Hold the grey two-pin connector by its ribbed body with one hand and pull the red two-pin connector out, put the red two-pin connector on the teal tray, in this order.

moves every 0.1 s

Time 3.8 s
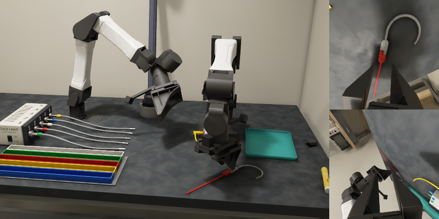C521 R498609530526548416511585552032 L546637490501600501563501422038

L497525505499500501500
L498521503
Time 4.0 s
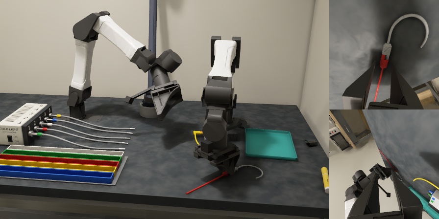C521 R498609530526548416511585552032 L546642491500600501563500422038

L498513502
L498506501
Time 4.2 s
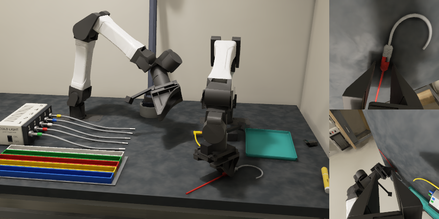C521 R498609530526548416511585552032 L546643491501600500563500422038

L499505500500500501462
L499505500
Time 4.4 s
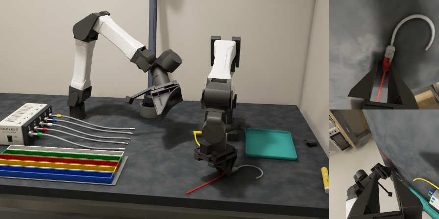C521 R498609530526548416511585552032 L545643492499600502563502422018

hold
L500504495498500499500
hold
R501499500
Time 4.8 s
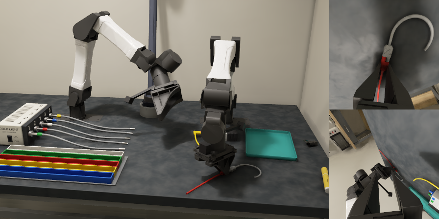C521 R498609530526548416511585552032 L545643492499600502563502422016

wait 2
R506500500498497501500 L501498495
R513500501495494503500 L501490496498500500500
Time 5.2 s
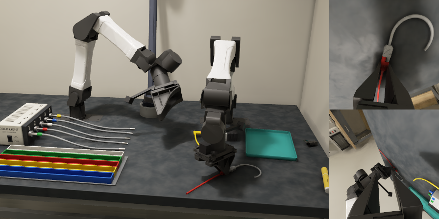C521 R499609530527547416510585551032 L545643492499600502563502422016

R523502501493491504500 L502475503498500502500
R532502501491488505500 L502461512498500505500
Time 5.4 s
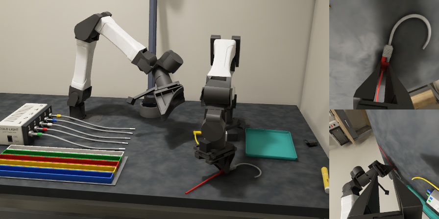C521 R502610531530545416505588548032 L545639492498600501563502422016

R538503500490487506500 L502452522499500508500
R541502500490486506500 L502452531500501510500
